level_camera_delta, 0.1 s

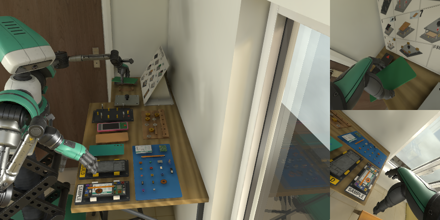R -297 732 872, 0 100 0, 99 0 14, 96, tips 15 -12 123, 21 106 124, 4 106 125, -13 107 122, -28 104 102. L -248 817 1893, 1 100 3, -25 3 -97, 72, tips 15 -3 124, 24 -90 125, 7 -90 125, -10 -43 56, -22 -42 51. Base. Camera 1761, 1 48 88, 100 -3 0

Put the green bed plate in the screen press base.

R500500500 L498495479499520500485t501487500i500506500m500506499r500501500l501500501 B500500500
